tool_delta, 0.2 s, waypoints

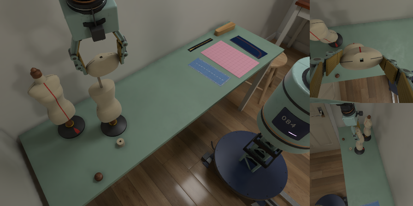R -177 442 509, -9 97 22, 91 -1 41, 115. Camera 858, 0 80 61, 100 0 0

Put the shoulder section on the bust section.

R511478505501500500489
